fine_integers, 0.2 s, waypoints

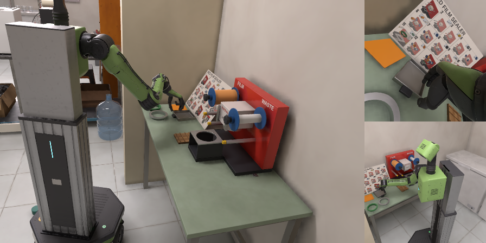R 429 -502 76, -16 -12 -98, 43 -90 4, 40, tips 15 20 124, 23 74 125, 6 74 126, -10 40 66. Base. Camera -1149 -643 775, 89 5 -44, 10 -99 8
42858,-50235,7616,29679,6650,-2812,3952,1522,1975,12415,2344,7426,12544,631,7428,12560,-1027,4006,6612,0,0,0

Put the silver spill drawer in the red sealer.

44904,-49206,4047,30246,7059,-2121,3977,1535,1940,12419,2342,7447,12547,623,7429,12596,-1004,4007,6695,-3,0,11
